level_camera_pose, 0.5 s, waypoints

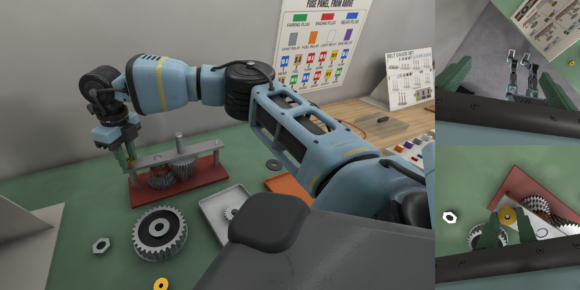R -247 358 431, -1 100 1, 33 0 94, 27. L -414 94 -107, 0 100 0, 59 0 81, 110. Base. Head -54 36. Camera 492, 0 58 81, 100 0 0
R438590358499600501533500594027 L396523223500600500559500581110 B500500500 E500500

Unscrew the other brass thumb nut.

R438590358500600502531499595039
